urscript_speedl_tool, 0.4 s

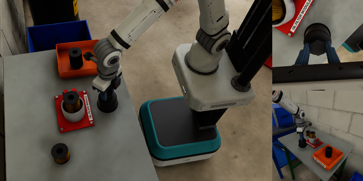R -31 795 530, 0 100 1, 53 -1 85, 35. Camera 906, 8 82 57, 100 -10 0

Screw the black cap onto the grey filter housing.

speedl(in_tool([0.037, -0.034, -0.209, 0.00, 0.01, -0.44]), a=5)
rq_move(196)
